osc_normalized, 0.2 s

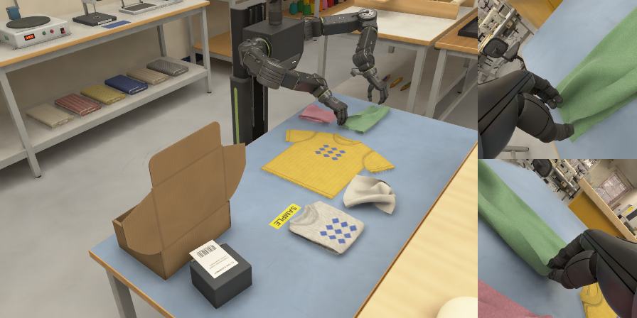R 484 -105 21, 24 1 -97, 97 7 24, 0, tips 11 37 103, 21 39 104, 3 43 106, -11 38 102, -23 40 92. L 524 128 40, 0 1 -100, -100 8 0, 33, tips 13 -16 105, 18 -62 105, 3 -62 105, -11 -62 103, -23 -64 92. Base. Camera 1201 -1581 882, -56 63 -55, 76 65 -4

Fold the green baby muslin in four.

[0.000, 0.000, 0.000, 0.000, 0.000, 0.000, 1.00, 0.000, 0.000, 0.000, 0.000, 0.000, 0.000, 0.000, 0.000, 0.000, 0.000, 0.000, 0.000, 0.000, 0.000, 0.000, 0.009, 0.000, 0.034, 0.000, 0.000, 0.000, 0.17, 0.000, 0.000, 0.000, 0.000, 0.000, 0.000, 0.000, 0.000, 0.000, 0.000, 0.000, 0.000, 0.000, 0.000, 0.000, 0.000, 0.000, 0.000]
